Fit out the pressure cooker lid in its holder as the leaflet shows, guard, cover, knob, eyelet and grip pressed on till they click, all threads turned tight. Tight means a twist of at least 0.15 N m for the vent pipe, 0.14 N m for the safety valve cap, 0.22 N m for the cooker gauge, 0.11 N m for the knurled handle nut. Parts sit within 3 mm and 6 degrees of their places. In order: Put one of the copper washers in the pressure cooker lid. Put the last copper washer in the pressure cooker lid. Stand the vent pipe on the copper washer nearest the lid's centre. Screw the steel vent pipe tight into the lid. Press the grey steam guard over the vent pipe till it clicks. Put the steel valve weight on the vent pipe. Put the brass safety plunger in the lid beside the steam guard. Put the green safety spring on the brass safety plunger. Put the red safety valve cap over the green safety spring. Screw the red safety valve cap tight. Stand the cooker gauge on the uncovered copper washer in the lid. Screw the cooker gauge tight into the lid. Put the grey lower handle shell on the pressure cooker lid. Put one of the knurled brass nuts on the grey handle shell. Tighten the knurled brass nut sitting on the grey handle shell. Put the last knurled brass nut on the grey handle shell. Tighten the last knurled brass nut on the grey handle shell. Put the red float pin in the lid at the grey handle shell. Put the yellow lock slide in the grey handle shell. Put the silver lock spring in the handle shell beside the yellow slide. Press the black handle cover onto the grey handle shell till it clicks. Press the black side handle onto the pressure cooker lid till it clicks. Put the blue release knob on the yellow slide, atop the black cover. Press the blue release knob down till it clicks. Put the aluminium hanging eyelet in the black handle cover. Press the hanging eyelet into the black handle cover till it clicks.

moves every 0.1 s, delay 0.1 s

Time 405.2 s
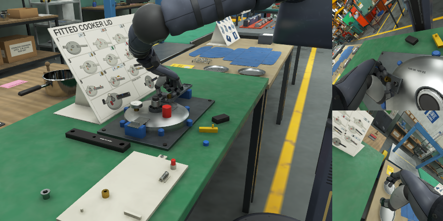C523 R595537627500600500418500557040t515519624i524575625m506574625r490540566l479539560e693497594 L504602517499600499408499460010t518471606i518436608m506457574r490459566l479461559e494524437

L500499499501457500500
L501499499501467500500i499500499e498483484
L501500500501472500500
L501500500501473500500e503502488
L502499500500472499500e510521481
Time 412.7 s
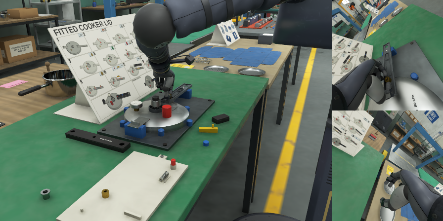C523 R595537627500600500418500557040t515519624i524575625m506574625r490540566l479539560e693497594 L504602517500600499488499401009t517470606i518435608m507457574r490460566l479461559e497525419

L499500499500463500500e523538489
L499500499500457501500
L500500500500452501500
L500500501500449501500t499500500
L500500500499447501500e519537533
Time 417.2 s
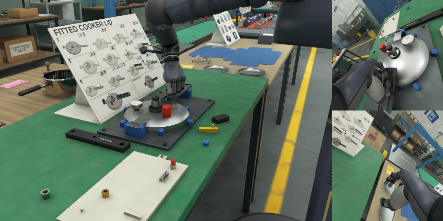C523 R595537627500600500418500557040t515519624i524575625m506574625r490540566l479539560e693497594 L505602516500600500486500599003t518467606i519441608m507455563r490458556l478458551e499520472

Lt500503500i500497500
Lt500505502i500496500
Lt500503500
Lt500501500i500497500m500501503r500501502l500501502
L500500500500490500500i499499500m500501507r500501504
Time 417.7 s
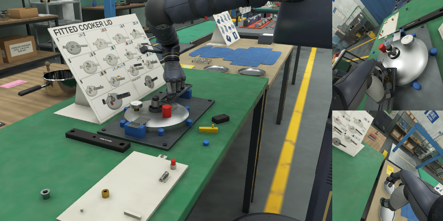C523 R595537627500600500418500557040t515519624i524575625m506574625r490540566l479539560e693497594 L505602516500600500487500599010t518471607i519437608m507455563r490458556l478458551e499520473

L500500501500469500500m500501508r500503505l501502506
L500500501500453500500m499500506r500501506l500501503e497508486
L499501500500447500500i499500500m499500504l501503504
L499500500500447500500m500500503r500499503l501501503
L499500500500447499500m500500502r500500502e492506465
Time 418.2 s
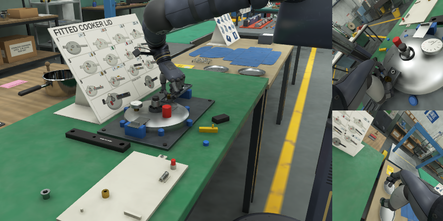C523 R595537627500600500418500557040t515519624i524575625m506574625r490540566l479539560e693497594 L504602517500600500431500573010t518471607i518436608m506457572r490460563l478460556e498524467

L499500500501447500500l500500501
L499500500501447500500i500499500r500500501l500500501e493503454
L499500500501447500500
L500500499501447500500
L500500499501448500500e499496452
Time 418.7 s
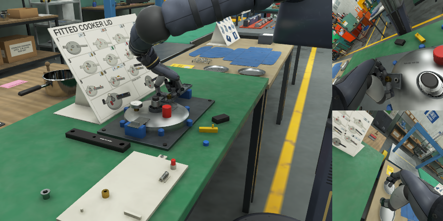C523 R595537627500600500418500557040t515519624i524575625m506574625r490540566l479539560e693497594 L504602517500600499402500479010t518471607i518435608m506457574r490460566l479461559e494527445

L499500499501451500500
L500500499501455500500
L501500499501461500500i500501500
L502500499500467500500
L502501498500470500500
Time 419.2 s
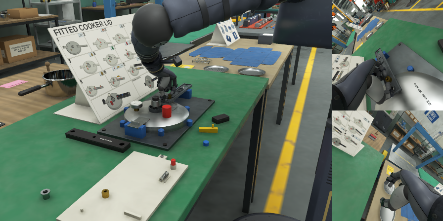C523 R595537627500600500418500557040t515519624i524575625m506574625r490540566l479539560e693497594 L503602517500600499455500411009t517470606i518435608m506457574r490460566l479461559e495523424

L502501499501470500500e508512484
L502501500501469500500e516530480
L501500499500467501500e521538483
L500500499500463501500e523539489
L500500500500457501500
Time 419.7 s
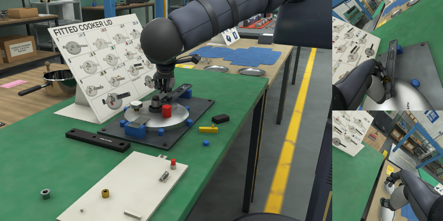C523 R595537627500600500418500557040t515519624i524575625m506574625r490540566l479539560e693497594 L504602517501600499513499401009t518470606i518436608m506457574r490460566l479461559e501532416

L499500500500452500500
L500500500500449500500
L500500500499447501500
L501500500499446501500e520535542
L502500500499453500500t500495500i501505500
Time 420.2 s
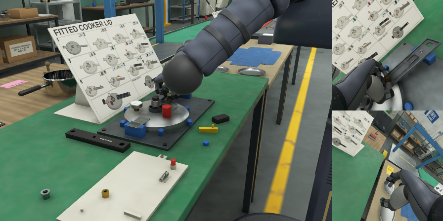C523 R595537627500600500418500557040t515519624i524575625m506574625r490540566l479539560e693497594 L503602516501600501587500450009t518470606i518436608m506457574r490460566l479461559e513553423

L502500500499473500500
L502501500498490500500t500498500i501505500
L500501500499497500500t500502500i500505500
L500500500499498500500t500498498i500504498
Lt501489494i502510494m500500497r500500498l500499498
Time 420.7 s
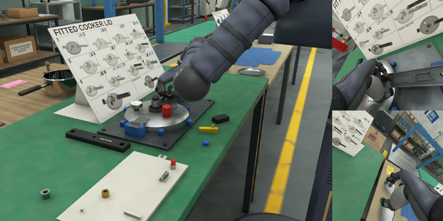C523 R595537627500600500418500557040t515519624i524575625m506574625r490540566l479539560e693497594 L504602516500600501600500495005t518469607i519441608m506457574r490460566l479461559e518561434

Lt502482490i503515489r500500497l501500497
Lt502482490i503516489m500500497l501500497
Lt502483491i502516490m500500497r500500497l501499498
L500500500500507500500t502488494i502512493m500500497r500500497l501500498
L500501500500526500500t502491496i501509495m500500497l500500498
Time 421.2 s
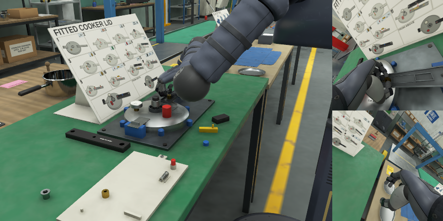C523 R595537627500600500418500557040t515519624i524575625m506574625r490540566l479539560e693497594 L504602516500600500600500496003t517467606i519441608m506457570r490460562l479461556e518561435

L500501500501543500500m500500497r500500497l500500498e481474464
L500500501501549500500t503490496i499510495m500500497l500500498
L499501500500550499500t503488494i502513493m500500497r500499497l500499498
L500501500500550499500t502486493i502514492m500500497
L501501501500549500500t503484491i500515490m500499498l500499499e481464485
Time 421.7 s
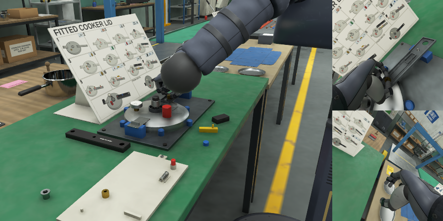C523 R595537627500600500418499557040t515519624i524575625m506574625r490540566l479539560e693497594 L503602516500600500571500429002t517467606i522442608m506457565r490460558l479460553e510548419

L501501501500544500500t504483490i497516489r500499499l500499499
L500500500500539499500t505482490i500518488m500499499
L499501500501536499500r499499499l500499499e483472510
L499501500501534500500r499499499
L499501500500533500500
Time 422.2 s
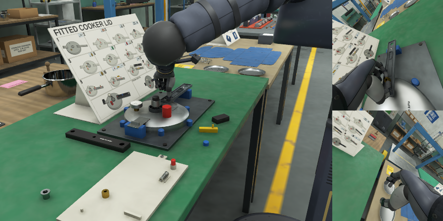C523 R595537627500600500418500557040t515519624i524575625m506574625r490540566l479539560e693497594 L504602517500600500496500400003t517467606i519441609m506455563r490458557l478459551e500530417

L499501500499534500500
L499501501500537500500
L499501501500541500500
L500501501500545500500
L500501500500549500500
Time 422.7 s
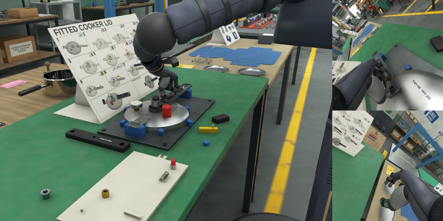C523 R595537627500600500418499557040t515519624i524575625m506574625r490540566l479539560e693497594 L504602517500600500433500425004t519467607i519441609m506455563r490458556l478458551e496529427

L500501500499550500500
L501501500499550500500e501500548
L501501500499551500500
L501501499499548500500e504495544
L500501499499530500500
